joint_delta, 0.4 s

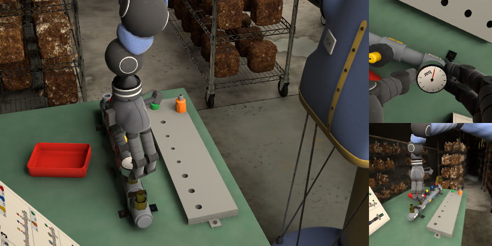R joints 120 6 -112 99 -66 26 72, 705 136 88, 0 1 -100, -36 93 1, 41, tips 0 -32 176, 15 31 178, -15 32 178. Torso joints 571. Camera 832 1075 862, -21 -79 -58, -97 25 1

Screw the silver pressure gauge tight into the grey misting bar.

R473506537495453477941485t500512496i500487496m500486496
